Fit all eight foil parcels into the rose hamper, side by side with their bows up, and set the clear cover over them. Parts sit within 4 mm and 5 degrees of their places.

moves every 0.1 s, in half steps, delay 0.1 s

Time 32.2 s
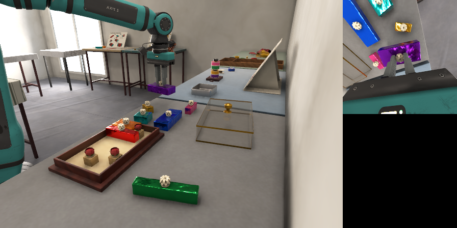C522 R486554470500600501422499563021

R464476404498542501500
R464484402498542501500
R464488402499542498500
R464492402499544498500
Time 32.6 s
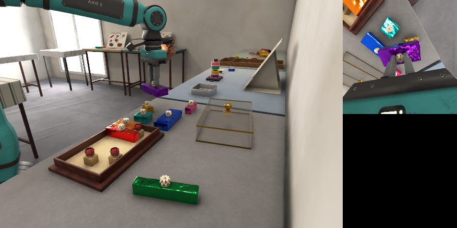C522 R480551453499600500442499582021

R464494402499544498500
R464496402498544501500
R463498400498544501500
R463496400498542501500
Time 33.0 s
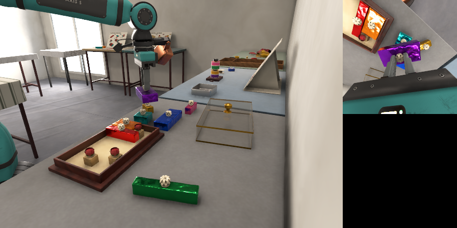C522 R473550432500600501471499596021

R463498400498542501500
R464498402498542499500
R464498402498544499500
R464498402498544499500
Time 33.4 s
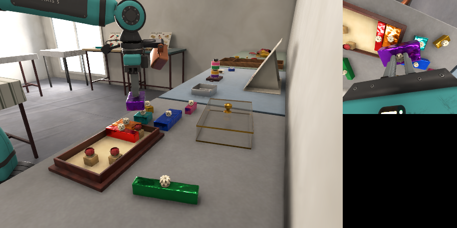C522 R467550414500600501498499600021

R463500400498544501500
R466500402498544501500
R466504404498542501500
R465506406498542501500
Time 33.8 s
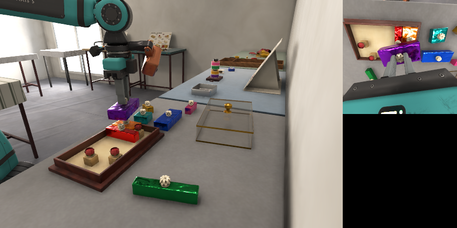C522 R461550398500600501523499597021

R468510416498536501500
R474514429498528501500
R483524451498516501500
R489530472
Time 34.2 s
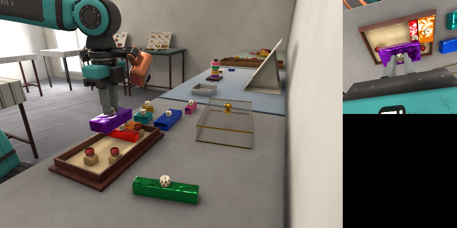C522 R456553382500600501545499590021

R496528489
R497520497
hold
R498502501
